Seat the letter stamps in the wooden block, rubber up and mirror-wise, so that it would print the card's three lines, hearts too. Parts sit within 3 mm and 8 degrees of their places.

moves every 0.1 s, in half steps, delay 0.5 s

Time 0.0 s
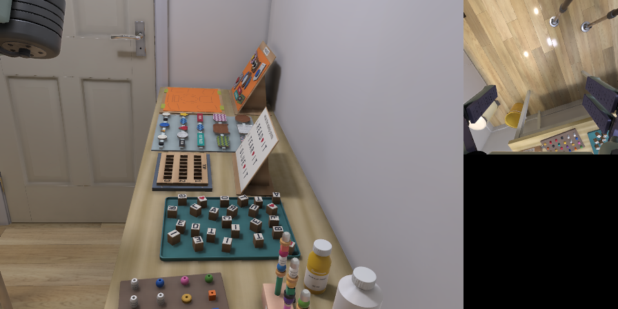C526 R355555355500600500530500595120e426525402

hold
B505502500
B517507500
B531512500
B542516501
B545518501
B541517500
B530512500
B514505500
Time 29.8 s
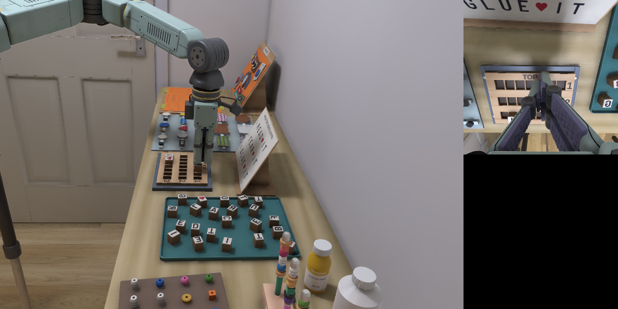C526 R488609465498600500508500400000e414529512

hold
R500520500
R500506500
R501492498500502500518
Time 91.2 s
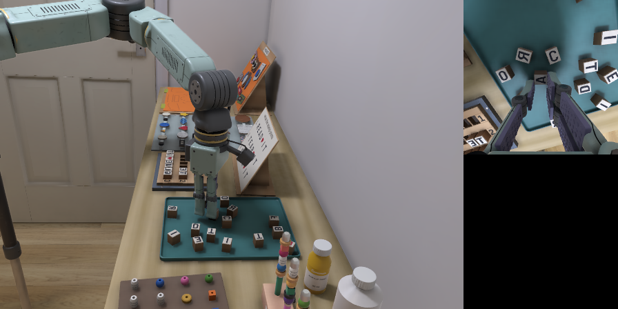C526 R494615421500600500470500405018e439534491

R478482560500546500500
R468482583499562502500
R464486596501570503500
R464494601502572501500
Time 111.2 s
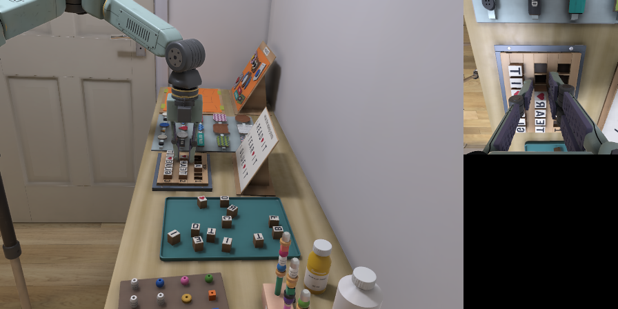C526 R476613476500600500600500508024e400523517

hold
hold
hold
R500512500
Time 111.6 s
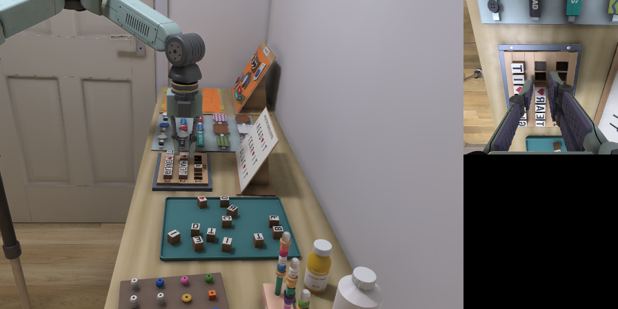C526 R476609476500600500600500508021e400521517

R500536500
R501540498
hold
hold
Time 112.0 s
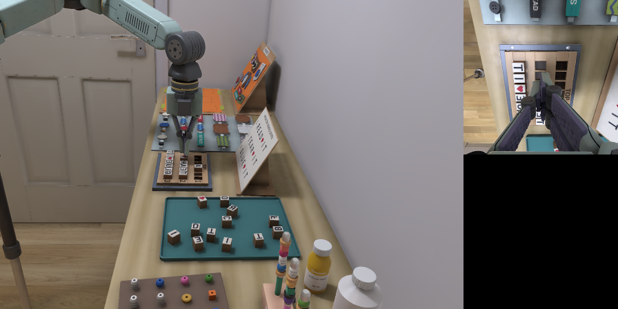C526 R476608476500600500600500508000e399521517

R500506500e499508502
R500492496502502501518
R506484480500512500500
R512480459500528500500
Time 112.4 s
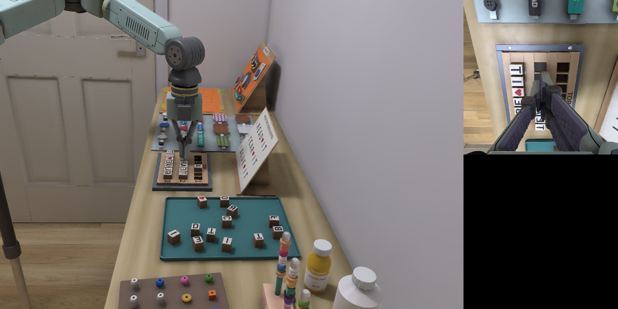C526 R476611476500600500600500508000e400523517

R523484431500546500500
R530486403500564500500
R533488389500574500500
R535492385500576500500
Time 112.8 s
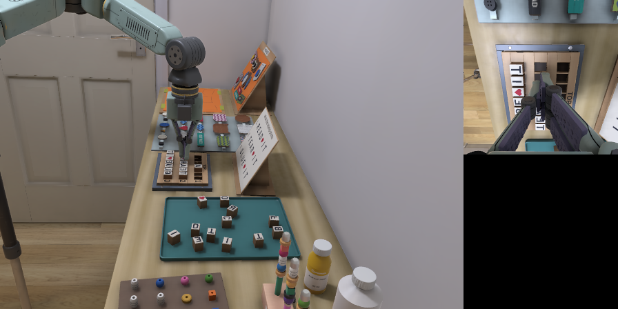C526 R476611476500600500600500508000e400523517

R538496380500578500500
R537498382500576500500
R537500382498578499500
R535504385499576497500
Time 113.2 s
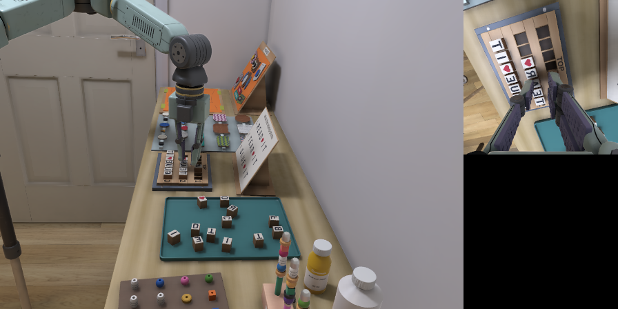C526 R481607461500600500597500474024e410523513

R536506383499578497500
R535510385500576500500
R529514400500566500500
R524514420498554499500
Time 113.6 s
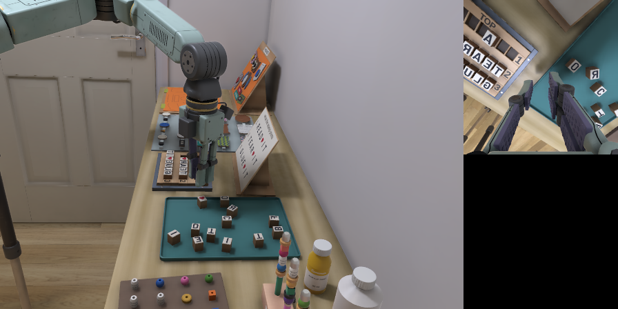C526 R489606435499600500566501425024e429525500

R516512447498536499500
R509508473499520497500
R506504489
R502500496498502499500
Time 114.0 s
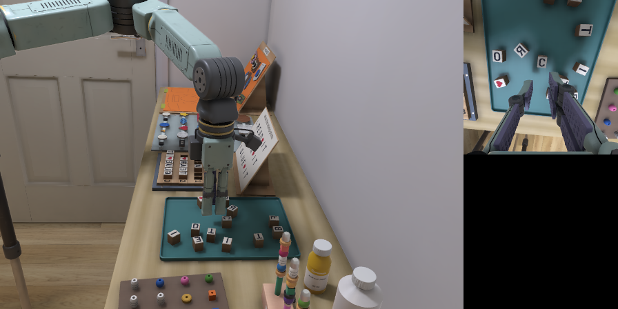C526 R497607410499600501513501401024e445530482

R500500500
hold
hold
hold
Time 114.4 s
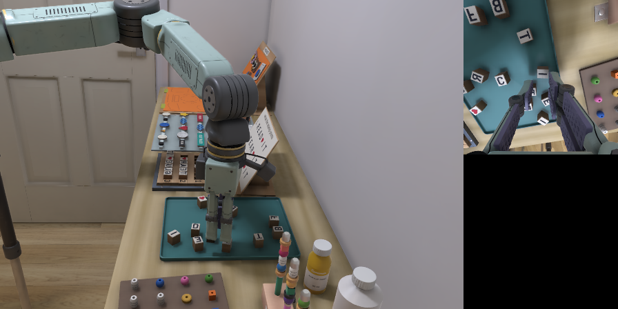C526 R501610397500600501483501402024e451533471

R500512500
R500524500500498500500
R500524500
R500516500500500500486
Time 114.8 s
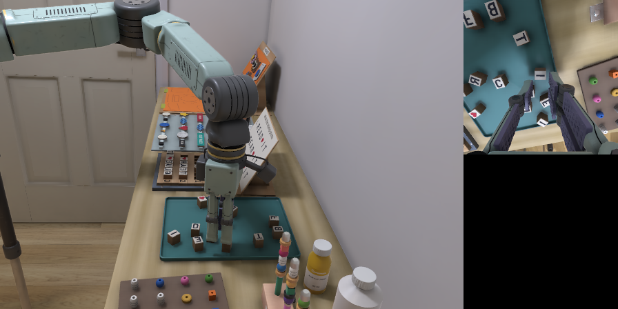C526 R501610396500600500482500402024e451533471

R500508500
R500504500
hold
hold
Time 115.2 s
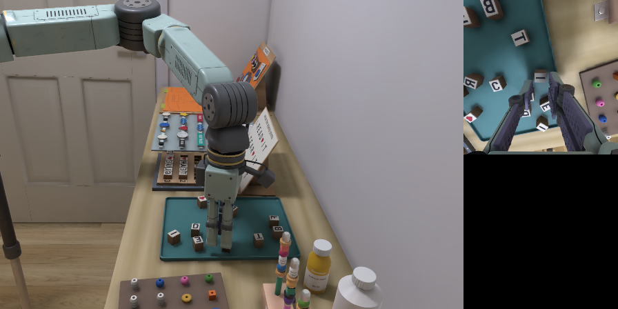C526 R501613396500600500483500402024e452535471

hold
R500498500
R500490500
R500478500
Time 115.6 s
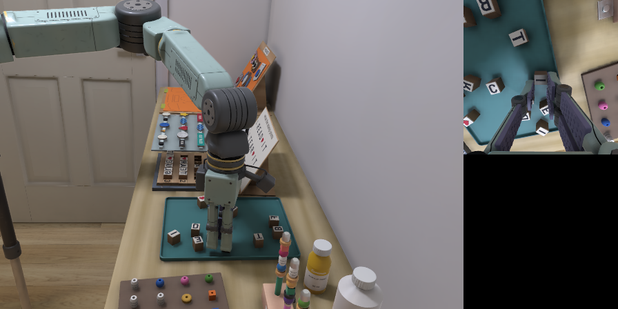C526 R501615396500600500482500402018e452536470

R502470501
R500470504
R495476518500508500500
R488482536500518500500
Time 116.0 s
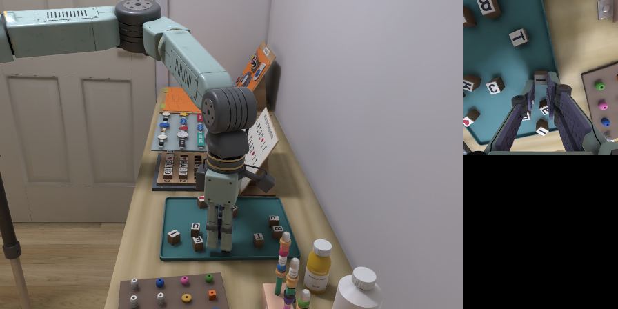C526 R501615396500600500482500402018e452536471

R480484564500530500500
R475486586500538500500e456494576
R471488600501544503500e450502580
R469490608501548503500e439498583
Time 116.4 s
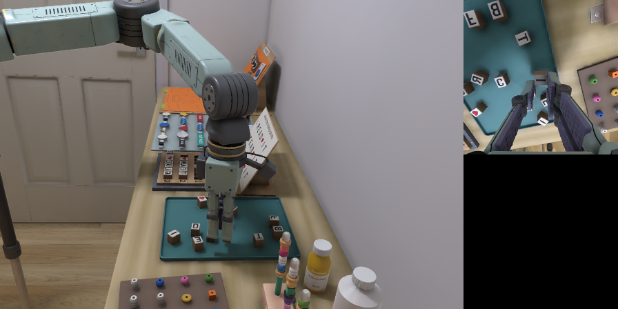C526 R501608397500600500482500402018e451533471

R469494608502548501500
R470494606500548500500
R469496608501548503500
R467500607501546503500
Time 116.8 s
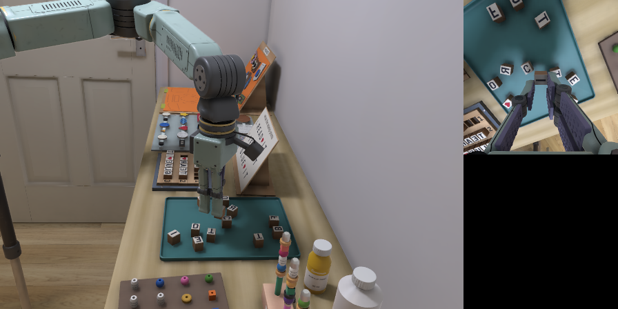C526 R496605413501600500458500409018e445531483

R468502610502548501500
R469502608500550500500
R468506605500548500500
R469508603502548501500
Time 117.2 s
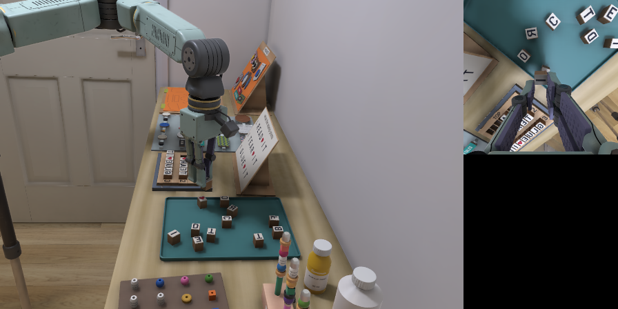C526 R489603436501600499428500430018e430530501

R473510592502542501500
R479512575500534500500
R486512549500522500500
R492508528502514501500
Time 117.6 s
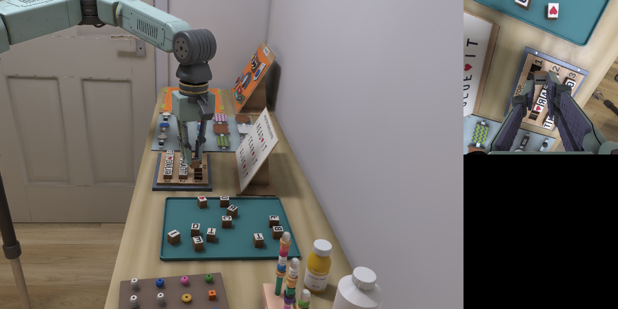C526 R482604460500600500408500460018e412530513

R497504510
hold
R500500500
hold
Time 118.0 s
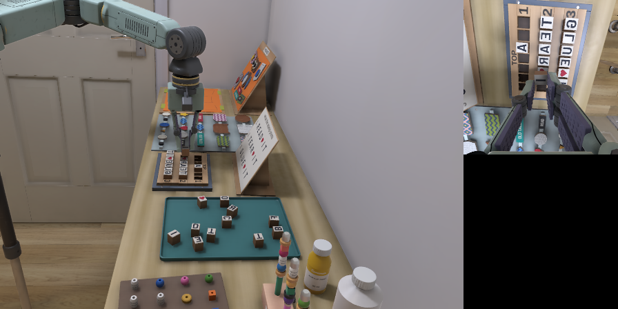C526 R476606479500600499401500488018e397532520

R500502500
R500512500
R502524501
R503524499
R500518500
R500510500
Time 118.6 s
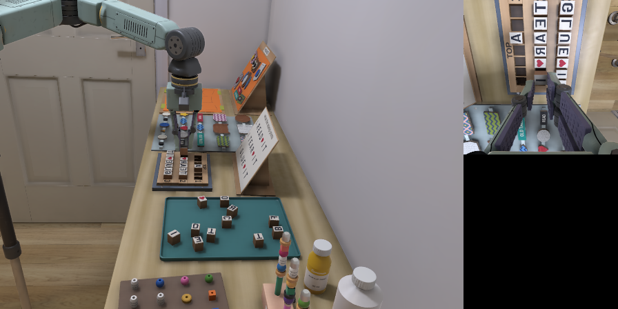C526 R475607481500600500400500492018e395533521

R500506500
hold
hold
R500506500500500500510
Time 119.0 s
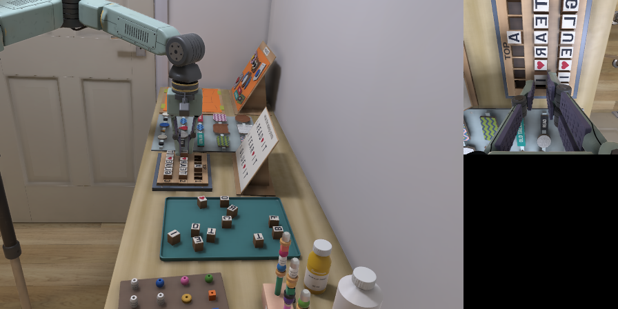C526 R476611481500600500400500492018e396535521

R500506500500500500506
hold
hold
R500490500
R500474500
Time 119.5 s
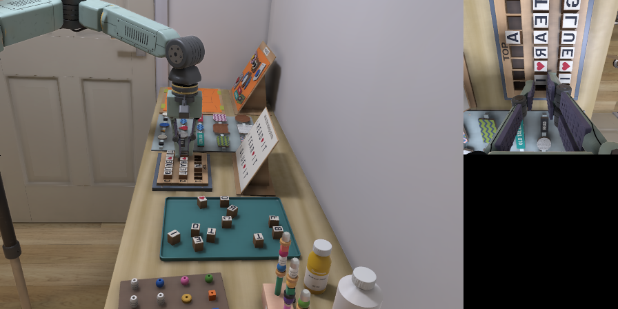C526 R475612481500600500400500492018e396535521

R500472500500500500476
R500486500
R500498500
hold
